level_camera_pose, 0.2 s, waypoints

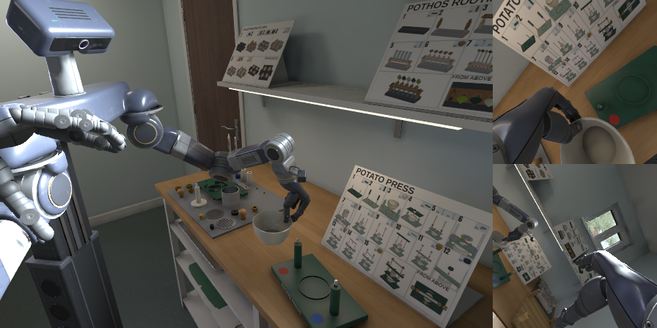R -194 136 310, 70 71 10, 49 -58 66, 96, tips 15 -12 123, 21 106 124, 4 106 125, -13 107 122, -28 104 102. L 103 510 815, -37 92 -11, -85 -38 -36, 0, tips 14 -39 124, 19 -51 125, 6 -52 124, -10 -43 56, -22 -42 51. Base. Camera 675, -2 37 93, 100 6 0
R451534327570571510549442566096t500500500i500500500m500500500r500500500l500500500 L526628454463592489415462464000t500500500i500500500m500500500r500500500l500500500 B500500500

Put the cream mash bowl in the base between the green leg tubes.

L529628442463592489415462464000t505470485i501515493m498515491l501500500
